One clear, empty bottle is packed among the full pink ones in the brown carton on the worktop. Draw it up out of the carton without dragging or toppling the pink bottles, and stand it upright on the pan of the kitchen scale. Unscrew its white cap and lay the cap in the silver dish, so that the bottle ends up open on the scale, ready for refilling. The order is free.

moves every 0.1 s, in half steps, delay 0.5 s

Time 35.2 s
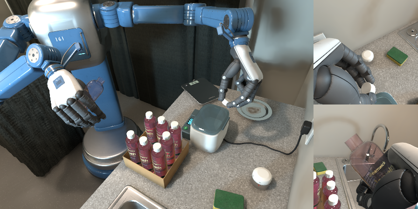C540 R442612377549587492532473409000t522557675i530571677m506565676r483570673l461571654e298615419 L558622397456589486435479573017t521453676i533416677m509413678r486439579l469440572e541584535

R537490492516494468500e523532514 L565552585497552472500e501506516
R538492490516494468500e517516509 L560552592500552475500
R538492490516496468500e520516509 L559556594502548479500
R537490492516496468500 L556564594504542482500
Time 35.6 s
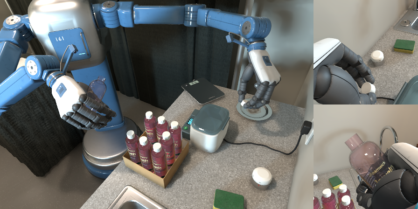C540 R452609375568574503530476408000t522557675i530571677m506565676r483570673l461571654e301623422 L578633407473596491463498593017t521453676i533416677m509413678r486439579l469440572e541587541

R537492492514496469500 L550578588506532486500
R534492492513496473500 L543586575504522490500
R535492493511496477500 L531590557503512494500
R534490492509498480500 L520582537
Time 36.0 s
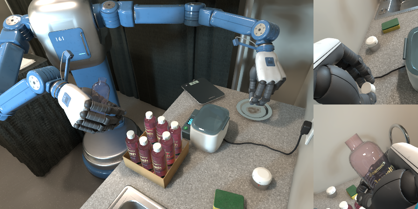C540 R461607373581556513529480407000t522557675i530571677m506565676r483570673l461571654e304628424 L594645425490599496501504600017t521453676i533416677m509413678r486439579l469440572e542588548

R531490495507498484500t501517495l503497499 L507566521
R527490496504500490500 L503550511t503476492i498510497m499514494
R521490499501500493500 L497536506501502499500t503479493i498509497m499513494
R517490500 L497528503t503483495i499507497m500511495
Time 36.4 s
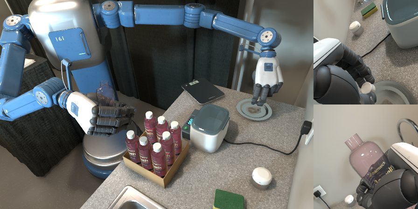C540 R470604372590538522530484406000t522557675i530571677m506565676r483570673l461571654e309632426 L605662442500600499523501597017t521453676i533416677m509413678r486439579l469440572e542591551

R508494500 L494516503t502483495
R501496501500502500500 L497504503t502482495
Lt502477493i498509498m499512495
Lt503475491i498510497m499514494
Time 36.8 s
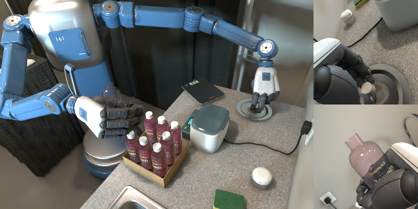C540 R477602370593528526530485406000t522556675i530571676m506565676r483570673l461571654e316633427 L608676445500600500523500597017t521453676i533416677m509413678r486439579l469440572e541595550

Lt502477492m499513495
L497502503t501491497i499504498m500505498
L497500503t500501500i500500499m501500500
R497496503 Li500499500m501499500
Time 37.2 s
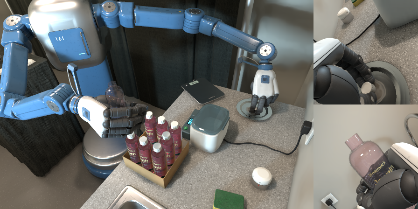C540 R479602370593527525530485406000t522556675i530571676m506565676r483570673l461571654e319632428 L607678445500600500524500597018t521453676i534415677m509413678r486439579l469440572e541597548

Lt500501500i500499500
R497496503 Lt500501500i500499500m500499500
Lt500502500i500498500m500497500
Lt500507500i500493500m500492500r500501502l500501502
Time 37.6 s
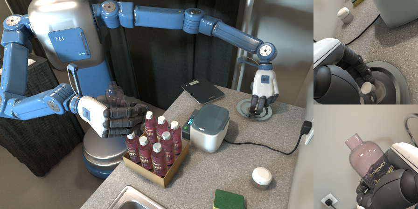C540 R479602370593527525530485406000t522556675i530571676m506565676r483570673l461571654e319633428 L607679446500600500524500597018t521454676i534415677m509413678r486439579l469440572e541597548

L497498503t500512500i500487500m500488500r500502506l500501504
L496484501t500518501i500486501m499484500r500505507l501503507
L496464501t500520501i500487501m499483500r500502508l502503508
L490438499i500489501l501502506
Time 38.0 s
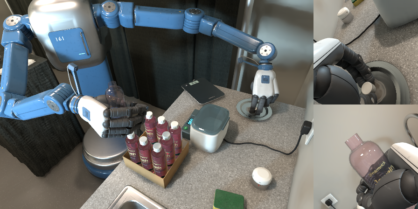C540 R479602370593527525530485406000t522556675i530571676m506565676r483570673l461571654e319633428 L607679445500600500524500597022t522455676i534413677m509411678r486439579l469440572e541597548

L483418494t500508500i500490500m500493500r500500506l500500502
L466404483499498504500t500506500i500489500m501494500r500500503l500500503e501474501
L452396471499496507500t500507500i500489500m501492501r500500503e501474499
L438398460497496511500t500506500i500493500r500500502
